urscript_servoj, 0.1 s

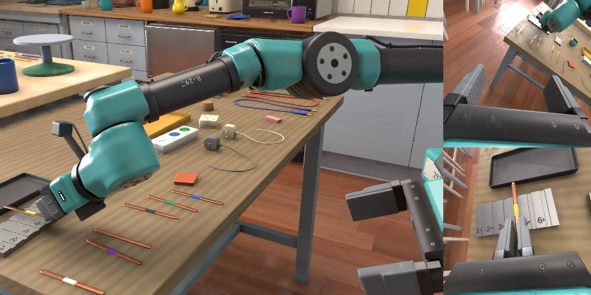R joints -18 86 24 109 -44 78, 928 48 841, 77 -25 -59, -39 -91 -12, 7. L joints 32 25 140 137 54 6, 493 301 944, 91 -22 -36, -14 -96 25, 94. Camera 659 683 1214, -3 -92 -39, -100 3 1
servoj([-0.3073, 1.4995, 0.4216, 1.9093, -0.7637, 1.3586]) # right
rq_move(237) # right
servoj([0.5507, 0.4324, 2.4459, 2.3951, 0.9441, 0.0962]) # left
rq_move(0) # left

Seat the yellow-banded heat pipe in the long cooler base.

servoj([-0.3047, 1.5076, 0.4181, 1.9041, -0.7593, 1.3635]) # right
rq_move(255) # right
